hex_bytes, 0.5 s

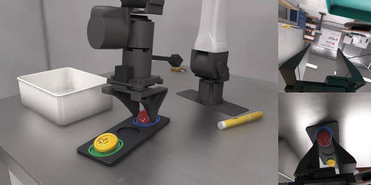R 14 231 514, -6 99 -10, 82 -1 -57, 41. L 300 137 -3, -79 30 -54, 57 4 -82, 75. Camera 254, 0 33 94, 100 0 0

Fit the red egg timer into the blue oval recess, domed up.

81680F7E47F881A81234A800800800800800800000
